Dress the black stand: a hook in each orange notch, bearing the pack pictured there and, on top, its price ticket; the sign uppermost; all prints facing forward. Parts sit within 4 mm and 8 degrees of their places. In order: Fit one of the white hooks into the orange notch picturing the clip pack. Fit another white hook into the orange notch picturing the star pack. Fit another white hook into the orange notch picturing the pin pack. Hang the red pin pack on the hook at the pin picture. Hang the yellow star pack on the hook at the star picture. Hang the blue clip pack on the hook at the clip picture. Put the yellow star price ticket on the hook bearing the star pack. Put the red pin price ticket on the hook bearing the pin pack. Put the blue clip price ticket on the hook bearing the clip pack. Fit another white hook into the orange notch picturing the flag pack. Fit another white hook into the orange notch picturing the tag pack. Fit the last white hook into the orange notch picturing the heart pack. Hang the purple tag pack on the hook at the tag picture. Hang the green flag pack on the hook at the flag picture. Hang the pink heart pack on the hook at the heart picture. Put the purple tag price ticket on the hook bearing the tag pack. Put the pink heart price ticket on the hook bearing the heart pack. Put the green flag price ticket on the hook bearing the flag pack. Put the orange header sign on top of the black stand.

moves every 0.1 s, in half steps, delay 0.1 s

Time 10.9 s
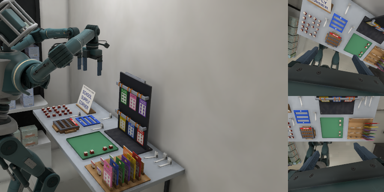C520 R439610613500600500574500433110e418574543 L396624685499600500574500433110e330581717

hold
B500499499
B500496498
B500491496
B500486494
B500482491
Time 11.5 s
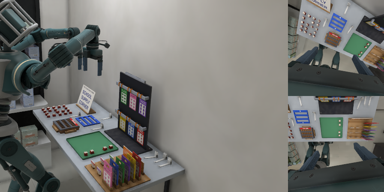C520 R439610612500600500574500433110e419574541 L397624684500600500574500433110e331581716

B500478489
B499474487
B499471486
B499468485
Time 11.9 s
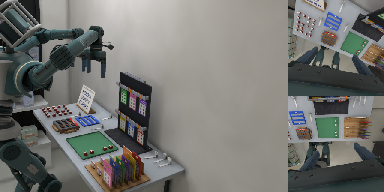C520 R445610603500600500572500431110e423574532 L404624676500600500572500431110e341581710

B500465483
B499463482
B499463482
B499462482
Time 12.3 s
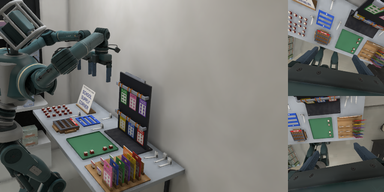C520 R456610585500600500568500427110e429574517 L419624661499600500568500427110e356581698

B499461481
B499461481
B499463481
B500464482
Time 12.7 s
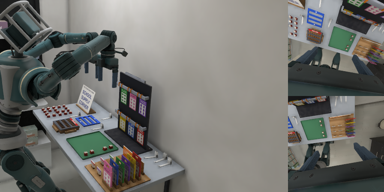C520 R466610566500600500564500423110e435574500 L433624644499600500564500423110e372581685

B500466483
B500468485
B499471486
B499474488
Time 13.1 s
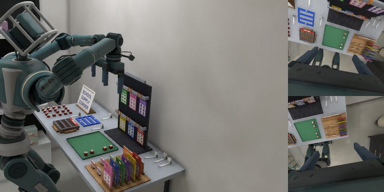C520 R473610551500600500560500420110e440574484 L444624630499600500561500421110e386581672

B499478489
B500482491
B500486493
B500491496
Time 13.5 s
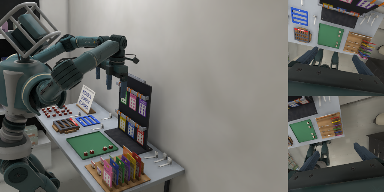C520 R478610537500600500557500418110e443574473 L453624617499600500558500418110e395581663

B500495498
hold
hold
hold
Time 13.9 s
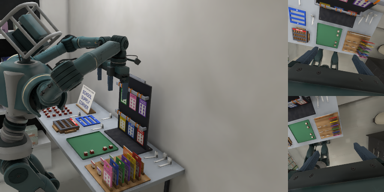C520 R480610534500600500557500418110e444574470 L455624614499600500557500418110e398581661

hold
hold
B502501501
B506502503
B509503504
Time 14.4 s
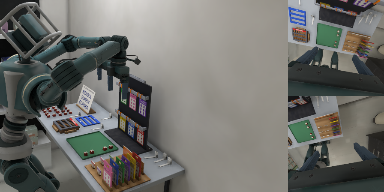C520 R480610534500600500557500418110e444574471 L454624614499600500557500418110e398581661

hold
hold
hold
hold
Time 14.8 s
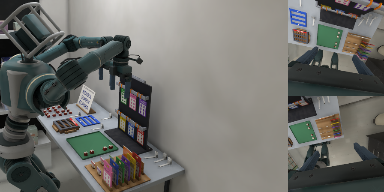C520 R482610537500600500557500418110e446574473 L456624617499600500558500418110e398581663

hold
hold
hold
hold
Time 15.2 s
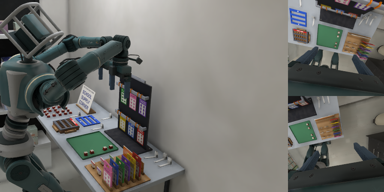C520 R481610537500600500557500418110e446574473 L456624617499600500558500418110e398581663

hold
R500502503503504500500
R498504507507508502500
R495508514512514506500e497506492
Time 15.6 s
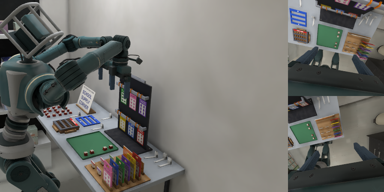C520 R481610537500600501556501417110e446574473 L456624617499600500558500418110e398581663

R494510519519520508500e496508491
R494510525523524510500e495514486
R493510530528530514500e495518486
R492508539532536519500e495522484
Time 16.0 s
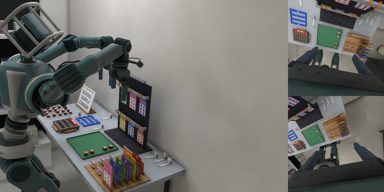C520 R480612542494599516542517411110e445576471 L456624617499600500558500418110e398581663

R491506544535542523500e496526481
R492500549539548531500e496528481
R493494553541552537500e496530481
R496486558544556545500e498536481
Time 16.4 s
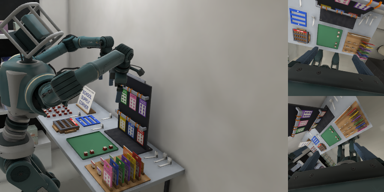C520 R478613551486588544506546411110e444581467 L456624617499600500558500418110e398581663

R499478561545558553500e500540480
R505470559545560563500e501542482
R512462559545560573500e504544485
R522454556547560582500e506546488
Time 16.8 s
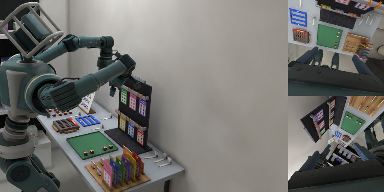C520 R479608564481561577449561439110e444589464 L456624617499600500558500418110e398581663

R530452550546558593500e507546490
R540452543544554602500e511544494
R551456537543550610500e517548500
R560464533542544616500e518546501
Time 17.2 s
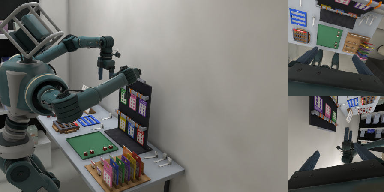C520 R486598574490520597403518486110e446598462 L456624617499600500558500418110e398581663

R566478528542540621500e521544504
R574496525541536627500e522536509
R572512523538530629500e527534512
R572538523534528632500e528530517
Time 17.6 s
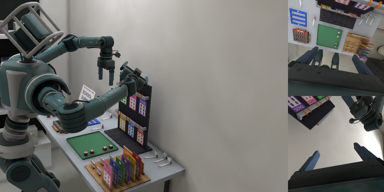C520 R500595580514491599425434505110e450607463 L456624617499600500558500418110e398581663

R564552525533526630500e532526519
R555574526529526628500
R542590526524526625500
R528604524519530621500e532518526
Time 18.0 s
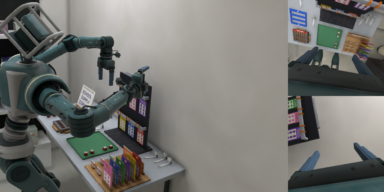C520 R512607586541496591510401491110e456613467 L456624617499600500558500418110e398581663

R514612519515532616500e529504525 Le500496500
R502616513510536610500e529498525
R491628504506542611500e528494527 Le499498498
R478628494499544601500e525492526 Le499500498
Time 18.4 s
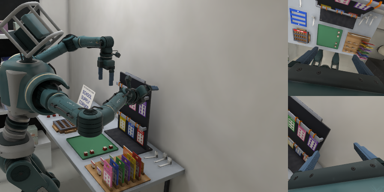C520 R515626589552521582569432474110e462616472 L456624617499600500558500418110e398581663

R472614479494546585500e520490523 Le499500498
R466604468489548576500e517488522
R464592459485548566500e516486518 Le501504502
R462582453482546559500e512484516
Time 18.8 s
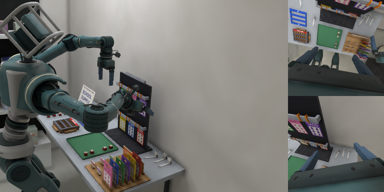C520 R508653585550562560582488444110e467614477 L456623617499600500558500418110e398580663

R463568448480546550500e511486514
R465556447480544540500e508484511
R465546447480540533500e507486510
R470536450480536527500e506484508
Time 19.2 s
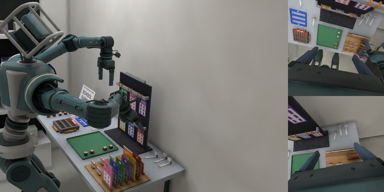C520 R500667573541585535561503421110e469610480 L456624617499600500558500418110e398581663

R475526456484530522500e504486509
R479518463486524515500e502486506
R483514470488520511500
R487508480490514507500
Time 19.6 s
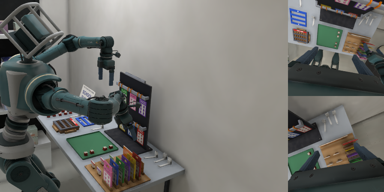C520 R495672564533593517542501409110e470608481 L456624617499600500558500418110e398581663

R494504489
R499502496498502501500
hold
R500500500
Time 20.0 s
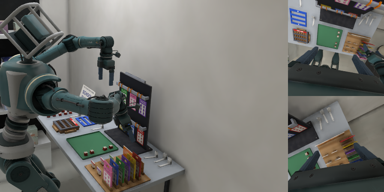C520 R494673562532594512538499407110e470607481 L456624617499600500558500418110e398581663

hold
R501500502 L500502503
R506504508 L500506510
R516508518 L498514521
R531514531 L497526540
R545520543500502497460 L496538558502500499500
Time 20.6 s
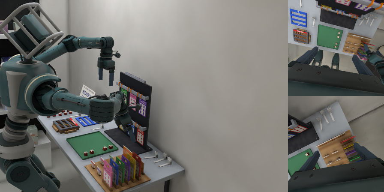C520 R496674564532594512538499407110e472607483 L455625619499600500558500418110e398582665

R561528554502502493460 L495548576504500495500
R571534561504502492460e535494573 L494556588505500494460
R577538565504504492460e533496577 L493560590506500491460
R578540564504504489460 L493562590507500490460
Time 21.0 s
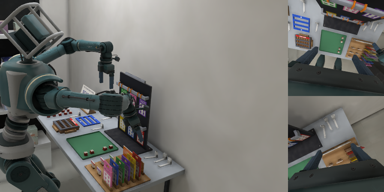C520 R508680575535593513537499407088e479605496 L454635634502600502558500418109e392588675

R575544563503504488461 L492562592508498491460
R573546563504504489500 L493558593510498490460
R568552564504504489500 L493558593509500488460
R560560563504504489500e511536582 L493560593510500487467
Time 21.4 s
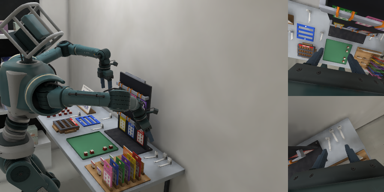C520 R523689589541590514533499406052e484609513 L453648653510599507558500419073e382595685

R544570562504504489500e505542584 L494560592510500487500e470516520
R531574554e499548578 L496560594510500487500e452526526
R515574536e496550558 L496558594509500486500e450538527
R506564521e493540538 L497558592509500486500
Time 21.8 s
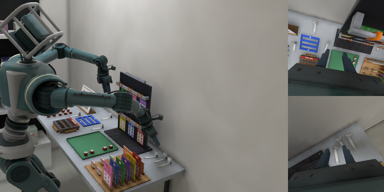C520 R533704601547587515531500405040e486618531 L452660672519597514558500419040e372600691

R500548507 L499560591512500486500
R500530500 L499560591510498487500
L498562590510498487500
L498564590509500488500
